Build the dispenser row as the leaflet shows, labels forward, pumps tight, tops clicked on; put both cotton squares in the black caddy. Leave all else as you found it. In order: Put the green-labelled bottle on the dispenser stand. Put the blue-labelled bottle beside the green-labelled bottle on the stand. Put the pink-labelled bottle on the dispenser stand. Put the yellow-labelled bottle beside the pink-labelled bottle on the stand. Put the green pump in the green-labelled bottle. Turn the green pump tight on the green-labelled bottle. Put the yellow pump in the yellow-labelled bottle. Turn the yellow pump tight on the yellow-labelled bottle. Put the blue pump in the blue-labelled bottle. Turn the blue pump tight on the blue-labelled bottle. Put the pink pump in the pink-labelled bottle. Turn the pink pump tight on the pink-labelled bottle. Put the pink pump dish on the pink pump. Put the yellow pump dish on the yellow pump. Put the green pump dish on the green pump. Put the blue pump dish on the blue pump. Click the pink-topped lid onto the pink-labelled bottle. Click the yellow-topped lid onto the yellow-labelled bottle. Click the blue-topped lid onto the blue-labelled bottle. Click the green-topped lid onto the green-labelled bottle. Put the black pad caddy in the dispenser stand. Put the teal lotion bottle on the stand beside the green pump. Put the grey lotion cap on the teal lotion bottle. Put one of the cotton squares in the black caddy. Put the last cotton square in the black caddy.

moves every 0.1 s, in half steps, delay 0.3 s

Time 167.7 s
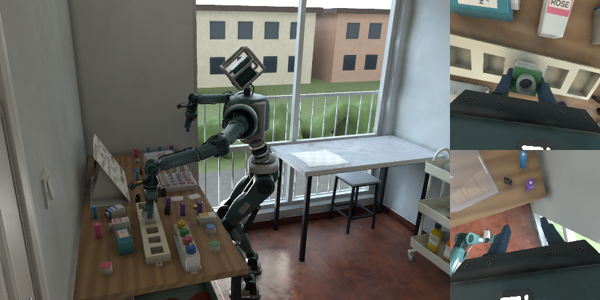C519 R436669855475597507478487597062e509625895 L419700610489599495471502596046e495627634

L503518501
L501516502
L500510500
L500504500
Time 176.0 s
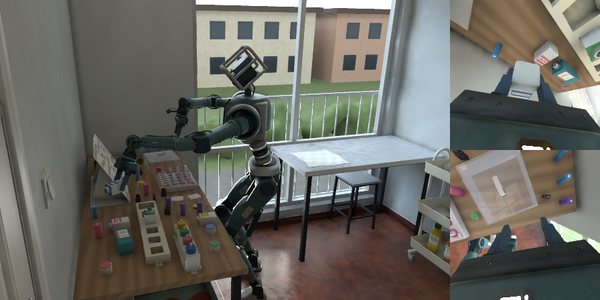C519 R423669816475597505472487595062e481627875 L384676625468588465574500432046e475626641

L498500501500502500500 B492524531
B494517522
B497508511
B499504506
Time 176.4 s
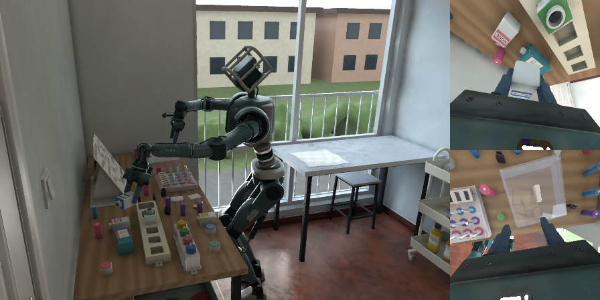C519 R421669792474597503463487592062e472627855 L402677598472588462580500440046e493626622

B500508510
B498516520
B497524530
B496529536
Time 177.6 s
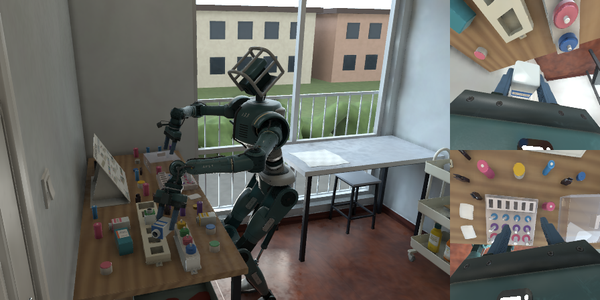C519 R422669736474597497442487581062e457627811 L448677543481588457592500460046e530626588

B501519524
B502526532
B503531537
B503532538
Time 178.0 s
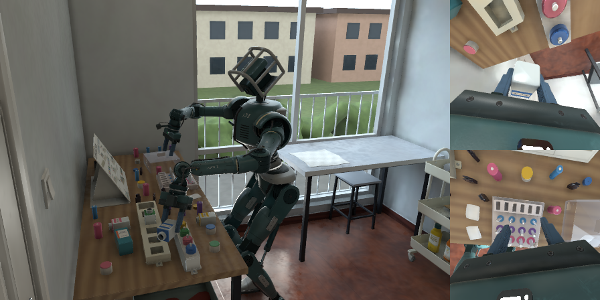C519 R422670729474597496440488579062e455627805 L454676537483588456593500463046e535626585

B502530536
B501526531
B501520525
B501512516
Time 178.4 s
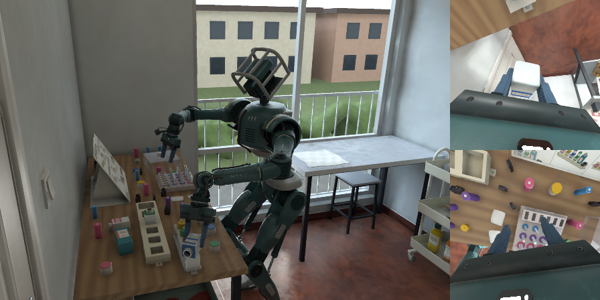C519 R424669705475597494432487573062e449627782 L475677517487588455596500472046e552626571

B501505507
B502505507
B504512516
B506521527
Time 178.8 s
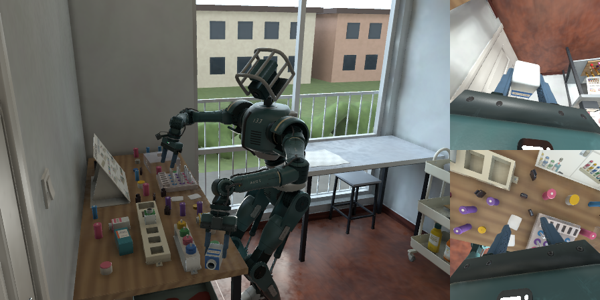C519 R428669686475597492427487567062e447627765 L494677502490588454598500480046e566626563

B508527535
B509530539
B509530539
B508528537
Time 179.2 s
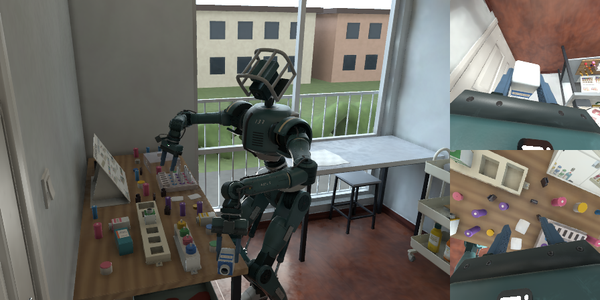C519 R430669672476597490423487563062e445627755 L506676493493588453599500486046e573626558

B507523530
B505516521
B503507510
B502505507
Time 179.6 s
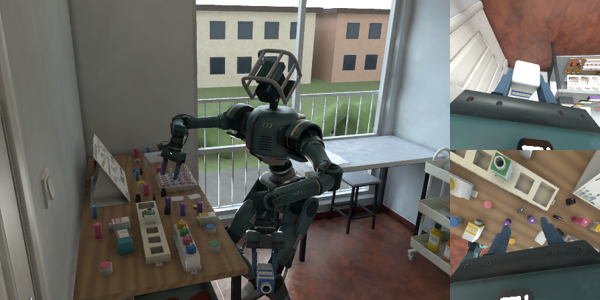C519 R437669644477597488416487553062e442627728 L533677475498588453600500497046e592626548

B505510514
B510518526
B514526537
B515530542
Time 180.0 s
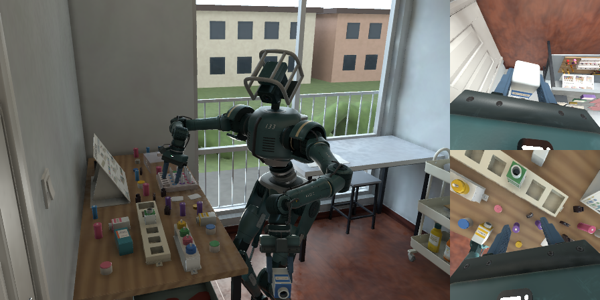C519 R439669636478597487415487550062e441627718 L542676471500588453600500501046e599626544

B515531543
B514528539
B512522531
B508514521
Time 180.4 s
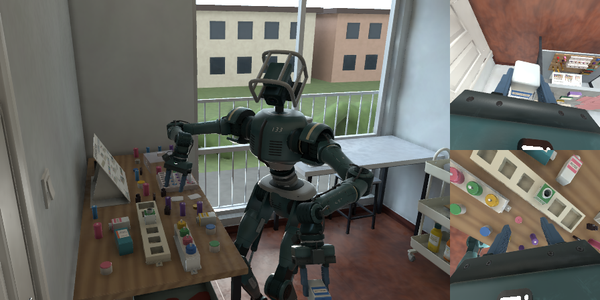C519 R447669610479597484409487540062e440627695 L568677457506588453599500512046e614626538

hold
hold
hold
hold
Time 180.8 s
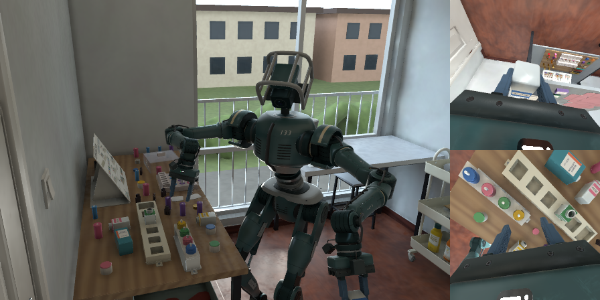C519 R455669591481597483406487533062e441627671 L588677448509588454598500520046e630626532

hold
hold
hold
hold
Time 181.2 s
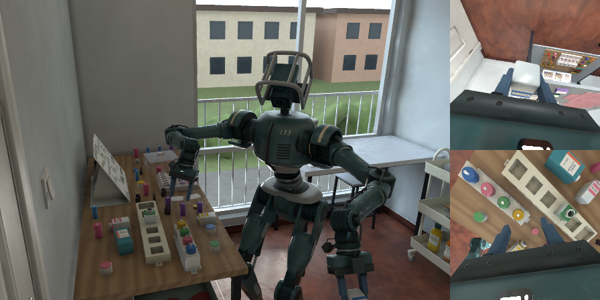C519 R455669592481597483407487533062e441627672 L587677449509588454598500520046e630626533

R506496494501492497504 L489500512501488509500
R514494489500482493500 L478498529505474518500
R524488478500466486500 L461496549509458532500
R533482469500452481500 L444496565514440543500
R541476464496442479500 L435496576518430550500
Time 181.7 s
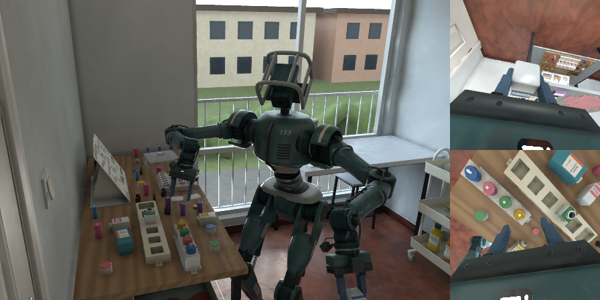C519 R456669591483597482405489529066e441627671 L586676451508589455596504526046e630626533

R544476462490438478500 L434496578522426548500
R543474460486436478500 L433494581526422547500
R540476462484440479500 L433494581528424544500e503502501
R541476464480442480500 L433494581533424540500
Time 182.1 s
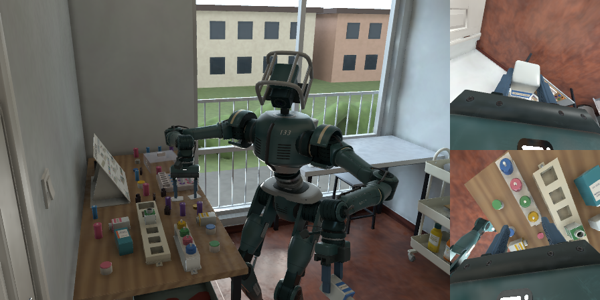C519 R463665584505597478400503492066e442627668 L574676465496594466569528567046e632627533

R543474463475444480500 L432494580537422538500
R541474464472446482500 L431494581539422534500
R541476464469446482500 L432492580540422532500
R538474463465448482500 L433492581545422528500
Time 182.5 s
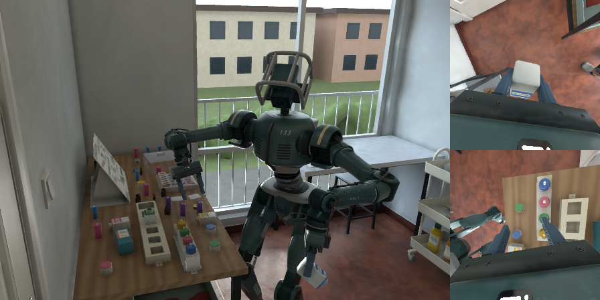C519 R472659576531591473416514448066e443629662 L559674482481596480511522597046e633628534

R538474466466456484500 L435494580548424526500
R529480474474468489500 L432492580550426522500
R518488484484482494500 L432492580554426520500e487512499
R509494492493492497500 L433492581556426516500
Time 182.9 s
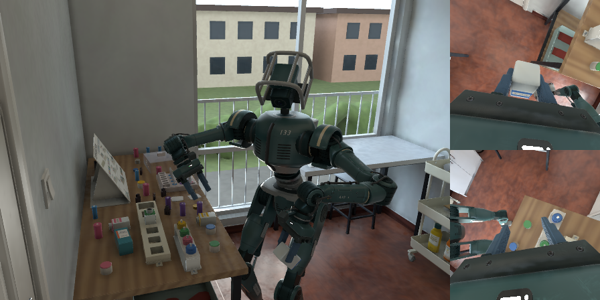C519 R481654568554578470444507417066e445633656 L545673500466594495453488587046e632631534

R502496496 L435492580558428512500
L434490578561430510500
L434488578563432509500
L435490580566434507500
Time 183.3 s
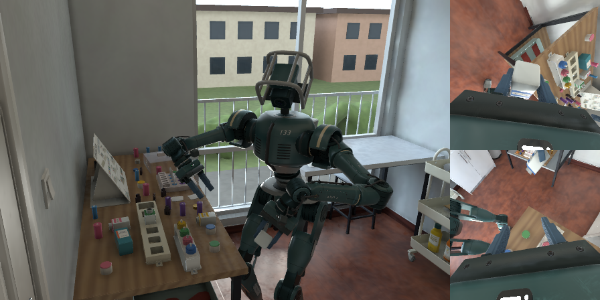C519 R485651565562573470455500411066e447636653 L530671518452588509421453538046e629635533

L437490579569438503500e474520500
L436490577571440499500
L436488577573442498500
L437490576572448496500
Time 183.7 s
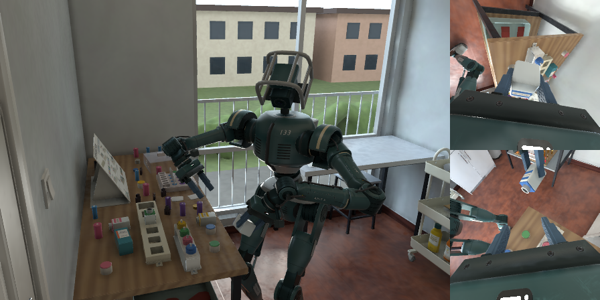C519 R485651565561573469455500411066e447635652 L516669535440577522421446471046e623640533

L441490571571454495500
L455492553554464496500
L471494536537476495500
L488498518518490498500
